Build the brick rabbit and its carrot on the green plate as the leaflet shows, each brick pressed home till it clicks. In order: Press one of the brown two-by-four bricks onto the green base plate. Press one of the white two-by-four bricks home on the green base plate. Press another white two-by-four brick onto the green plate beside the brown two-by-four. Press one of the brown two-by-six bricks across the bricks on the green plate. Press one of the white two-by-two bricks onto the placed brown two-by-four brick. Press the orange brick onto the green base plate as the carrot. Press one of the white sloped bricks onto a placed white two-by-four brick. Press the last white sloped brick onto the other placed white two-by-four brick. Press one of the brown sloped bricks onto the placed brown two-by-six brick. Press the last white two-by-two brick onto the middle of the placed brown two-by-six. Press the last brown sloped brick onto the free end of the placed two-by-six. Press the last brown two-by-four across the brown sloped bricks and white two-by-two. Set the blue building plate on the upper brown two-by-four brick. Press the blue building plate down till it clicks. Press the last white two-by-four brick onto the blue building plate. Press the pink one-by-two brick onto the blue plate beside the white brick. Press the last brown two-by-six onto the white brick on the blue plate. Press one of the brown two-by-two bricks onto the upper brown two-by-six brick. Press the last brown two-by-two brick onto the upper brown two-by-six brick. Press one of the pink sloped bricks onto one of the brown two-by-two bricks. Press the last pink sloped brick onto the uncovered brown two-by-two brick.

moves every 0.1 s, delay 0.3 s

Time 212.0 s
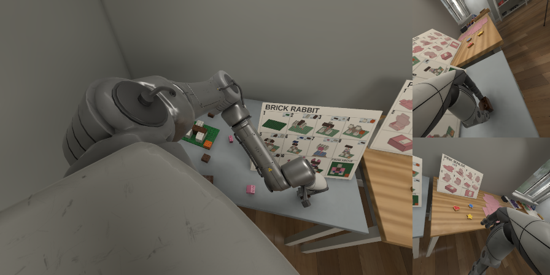C555 R663598228500600500583500556103t509490633i525612635m507613635r489613631e608602152 L595678309500600501401500488014t515472634i516430635m507452567r489453560e506591357 E555555

L461489513500518500500t501474492
L459490513500519500500t501474492
L458491513499520501500t501474492
L459491513499520501500t501474492
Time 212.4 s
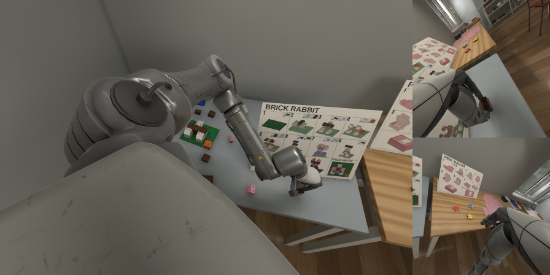C555 R663598228500600500583500556103t509490633i525612635m507613635r489613631e609601152 L585672312500600501400500506014t515472634i516430635m507452567r489453560e496582366 E555555

L460491515499519501500t501474492
L461492516499519501500t501474492
L462491517500520500500t501474492
L462491518500520500500t501474492
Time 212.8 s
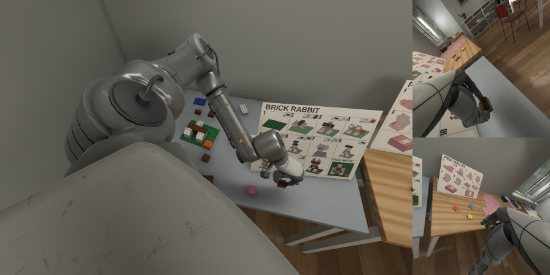C555 R663598228500600500583500556103t509490633i525612635m507613635r489613631e609601152 L568668317500600501405500532014t515472634i516430635m507452567r489453560e485571373 E555555

L463491519499520501500t501474492
L463491520499520501500t501474492
L464491520500519501500t501474492
L464493521500519501500t501474492
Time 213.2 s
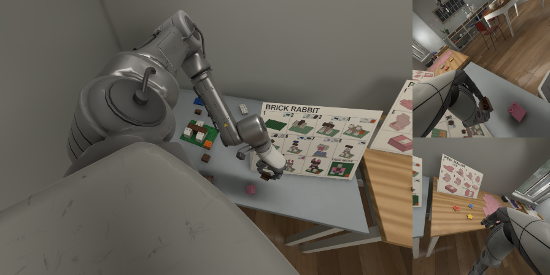C555 R663598228500600500583500556103t509490633i525612635m507613635r489613631e609601152 L553665324501600501418500557014t515472634i516430635m507452567r489453560e477557377 E555555

L465494522500520501500t501474492
L467496524500520501500t501474492e501478501
L469497526500520501500t501474492e500484500
L469499528500520502500t501474492e496492500
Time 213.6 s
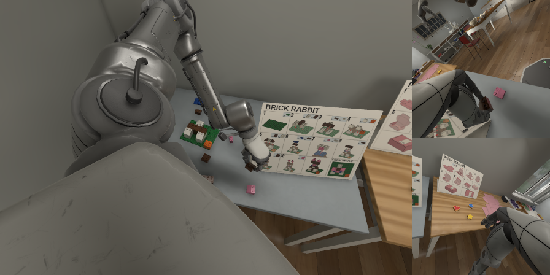C555 R663598228500600500583500556103t509490633i525612635m507613635r489613631e609601152 L539662333501600501436500577014t515472634i516430635m507452567r489453560e473545378 E555555

L470499528500520501500t501474492e493496500
L470500528500519501500t501474492e490501500
L470500528500519501500t500474492e489504500
L470501530500520502500t500474492e489508500
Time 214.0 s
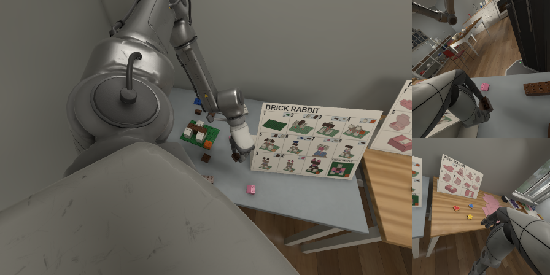C555 R663598228500600500583500556103t509490633i525612635m507613635r489613631e609601152 L528661342502600501456500590014t515472634i516430635m507452567r489453560e471541378 E555555

L471501531500520501500t500474492e493507500
L473500532500520501500t500474492e498505500
Re500498500 L475499534500519501500t500474492e500503500
L475500534501520501500t500474492e500507500
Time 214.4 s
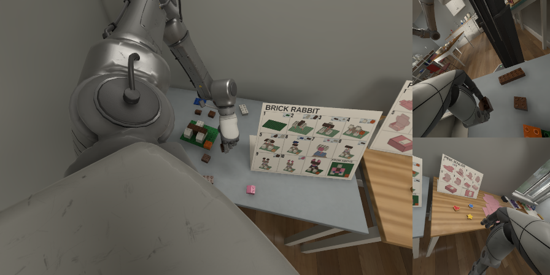C555 R663598228500600500583500556103t509490633i525612635m507613635r489613631e609601152 L515661355501600500486500599014t515472634i516430635m507452567r489453560e464542378 E555555

L475500534501520501500t500474492
L476500534501519501500t500474492
L477500533500518501500t500474492
L480504527500516501500t500474492
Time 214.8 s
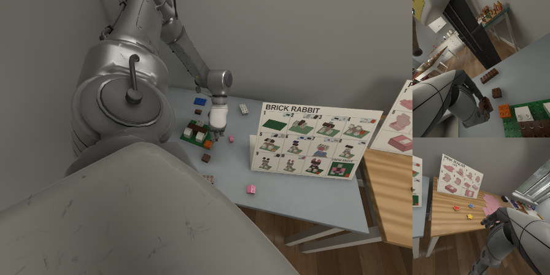C555 R663598228500600500583500556103t509490633i525612635m507613635r489613631e609601152 L506661366501600500510500600014t515472634i516430635m507452567r489453560e463543377 E555555

L485507521501513501500t500474492
L491511513501508501500t500474492
L495512506501504500500t500474492
L498510501t500474492
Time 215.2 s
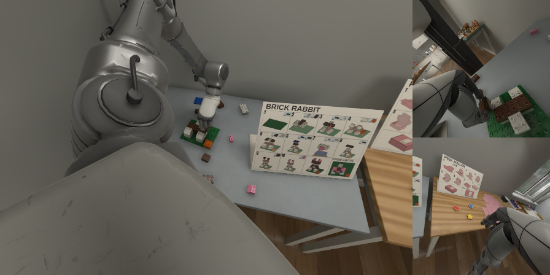C555 R663597228500600500583500556103t509490633i525612635m507613635r489613631e610601152 L496661380501600499536501593014t515472634i516430635m507452567r489453560e464545377 E555555

L499506500t500474492
L500503499t500474492
Lt500474492
L500499499t499474492
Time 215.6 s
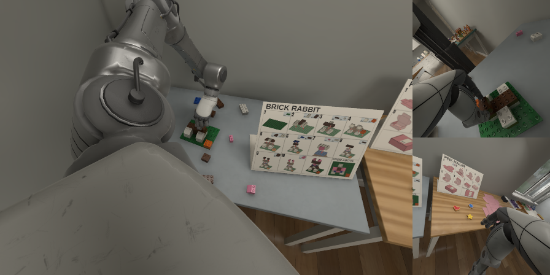C555 R663597227500600500583500556103t509490633i525612635m507613635r489613631e610601152 L494666383501600500541500591014t515472634i516430635m507452567r489453560e465548377 E555555

Lt499474492
Lt499474492
Lt499474491
Lt499474491
Lt499474492
Lt499474492
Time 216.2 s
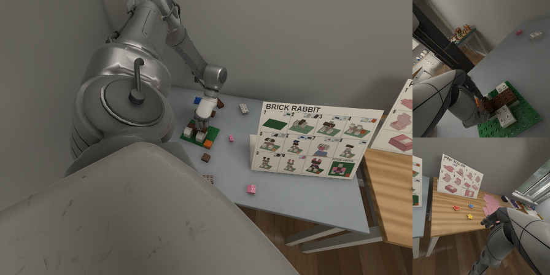C555 R663597227500600500583500556103t509490633i525612635m507613635r489613631e610601152 L494666383501600500541500591014t515472634i516430635m507452567r489453560e466549377 E555555

Lt499474492
L500499498t499474492
Lt499474492
Lt499474492
Lt499474492
Lt499474492
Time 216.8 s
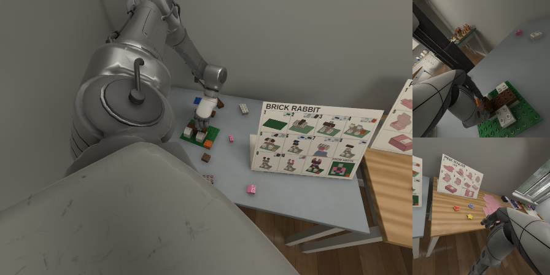C555 R663597227500600500583500556103t509490633i525612635m507613635r489613631e610601152 L494666383501600500541500591014t515472634i516430635m507452567r489453560e466548377 E555555

Lt499474492
L500500499t499474492
L501502498t499474492
L501503498500500501500t499474492
L500502499t498474492
L500501499t498474492
L500500498t498474491
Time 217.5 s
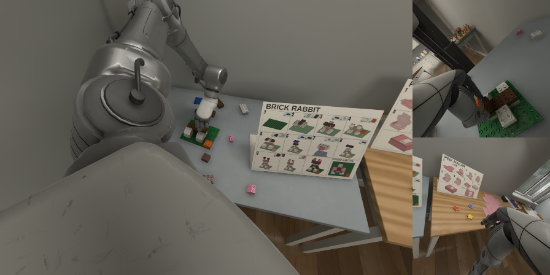C555 R663597227500600500583500556103t509490633i525612635m507613635r489613631e610601152 L494667383501600500541500591014t515472634i516430635m507452567r489453560e466549377 E555555

L499499498t498474491
L498499499t498474492
L498499501t498474492i505526491
L500499501t498474492
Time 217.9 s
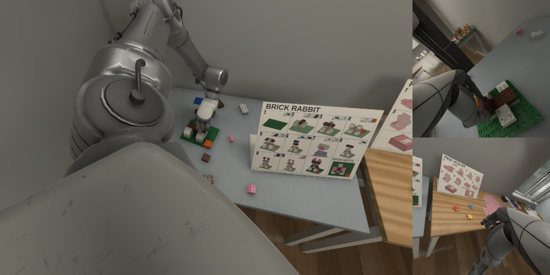C555 R663597227500600500583500556103t509490633i525612635m507613635r489613631e610601152 L495668383500600500541500591014t515472634i516430635m507452567r489453560e467550377 E555555

L501499500t498474491
L502500498t498474491i501525490
L501501498t498474491
L499504498t498474491
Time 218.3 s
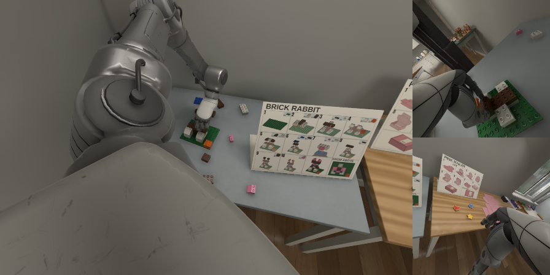C555 R663597227500600500583500556103t509490633i525612635m507613635r489613631e610601152 L494668383500600500541500591014t515472634i520431636m507452567r489453560e467550377 E555555

L498506499t498474492
L498508499t499474492
L499508499t499474492
L499506499t499474492
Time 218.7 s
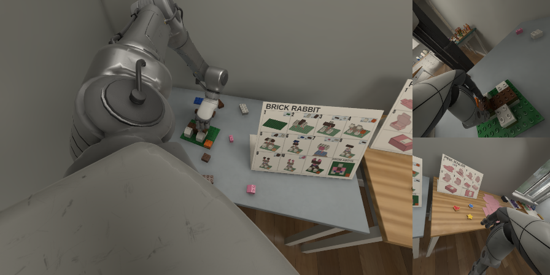C555 R663597228500600500583500556103t509490633i525612635m507613635r489613631e610601152 L495669383500600500541500591014t515472634i517431635m507452567r489453560e467551377 E555555

Lt503474492
L499504499t503474492
L499503500t503474492
L499501500t503474492
Lt503474492
L499501499t502474492
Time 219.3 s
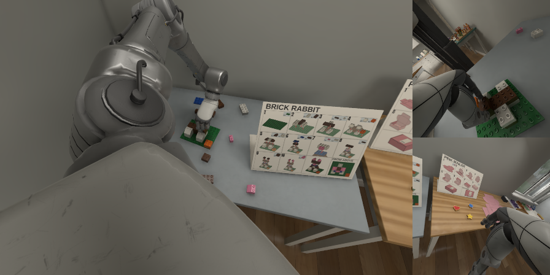C555 R663597228500600500583500556103t509490633i525612635m507613635r489613631e610601152 L495669383500600500541500591015t515472634i517431635m507452567r489453560e467551378 E555555

Lt502474492
Lt503474492
Lt503474492
Lt501487497i502513496
L499500499t500499500i500501500
Lt500501500i500499500
hold
Lt500500499i500500499
Lt500501500i500499500
Lt499504500i500495500m500500501
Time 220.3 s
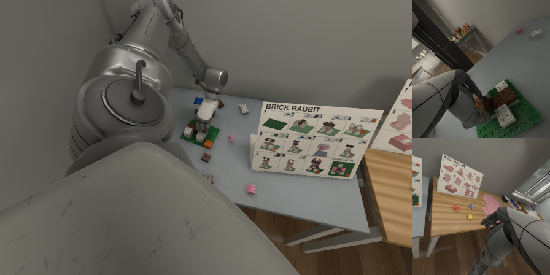C555 R663597228500600500583500556103t509490633i525612635m507613635r489613631e610601152 L495669383500600500541500591018t514475634i517429635m507452567r489453560e467551377 E555555

Lt499506500i500491500m500501506r500502505
Lt500504500i500490500m500502508
Lt500501500i500495500m500501508r500501506
Lt500499500i500500501m500500506r500501506
Lm500499504
